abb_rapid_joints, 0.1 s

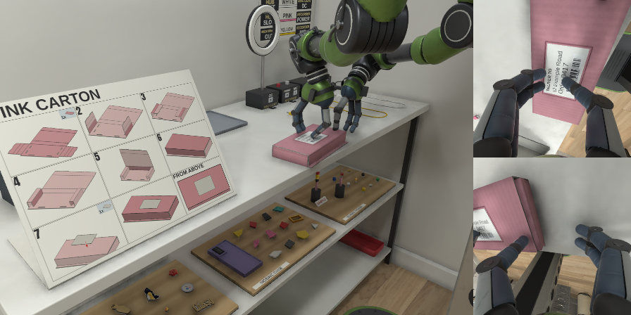R joints 27 -6 82 51 -101 64, 368 -237 36, 2 28 -96, -5 -96 -29, 73, tips 0 -46 145, 12 44 147, -12 44 147. L joints -41 13 70 19 -102 44, 404 -80 59, 23 0 -97, -97 -5 -23, 25, tips 0 24 146, 12 -18 146, -12 -18 146. Torso joints 806. Base. Camera -123 840 429, 60 -69 -40, -76 -65 0
T_ROB_R: MoveAbsJ [27.5,-6.5,82.0,50.8,-101.2,63.8], vmax, fine, tool0;
T_ROB_R: g_MoveTo 73.0;
T_ROB_R: Set_thumb [0.0,-46.2,145.4];
T_ROB_R: Set_index [11.5,44.1,146.7];
T_ROB_R: Set_middle [-11.5,43.7,146.8];
T_ROB_L: MoveAbsJ [-40.6,12.5,70.5,19.2,-102.2,43.9], vmax, fine, tool0;
T_ROB_L: g_MoveTo 24.8;
T_ROB_L: Set_thumb [0.0,24.1,146.3];
T_ROB_L: Set_index [11.5,-17.6,146.5];
T_ROB_L: Set_middle [-11.5,-17.9,146.4];
Set_torso [806.5];
Set_base [0.0,0.0,0.0];

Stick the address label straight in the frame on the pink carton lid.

T_ROB_R: MoveAbsJ [26.8,-6.6,81.9,49.6,-100.0,64.0], vmax, fine, tool0;
T_ROB_R: g_MoveTo 57.3;
T_ROB_R: Set_thumb [0.0,-34.4,145.5];
T_ROB_R: Set_index [11.5,44.0,146.8];
T_ROB_R: Set_middle [-11.5,43.6,146.9];
T_ROB_L: MoveAbsJ [-38.3,10.5,73.0,17.3,-103.2,41.8], vmax, fine, tool0;
T_ROB_L: g_MoveTo 17.8;
T_ROB_L: Set_thumb [0.0,16.5,145.2];
T_ROB_L: Set_index [11.5,-17.6,146.1];
T_ROB_L: Set_middle [-11.5,-17.2,146.5];
Set_torso [805.5];
Set_base [0.1,0.2,0.0];
